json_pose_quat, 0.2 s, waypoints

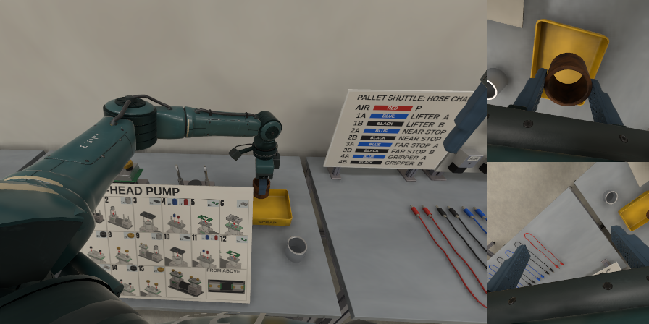R 394 -136 477, 0 0 -100, 0 100 0, 110. L 539 212 131, -1 0 -100, 89 46 0, 55. Base. Head 29 40. Camera 104 41 612, 67 37 -64, 48 -88 0
{"right": {"position": [0.394, -0.136, 0.477], "rotation": [0.000, 0.000, -1.000, 0.001], "gripper": 0.110}, "left": {"position": [0.539, 0.212, 0.131], "rotation": [0.003, -0.522, -0.853, 0.000], "gripper": 0.055}, "base": [0.000, 0.000, 0.000], "head": [0.498, 0.700]}

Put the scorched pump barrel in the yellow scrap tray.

{"right": {"position": [0.394, -0.137, 0.477]}, "left": {"position": [0.539, 0.212, 0.090], "rotation": [0.001, -0.526, -0.851, -0.001], "gripper": 0.046}}
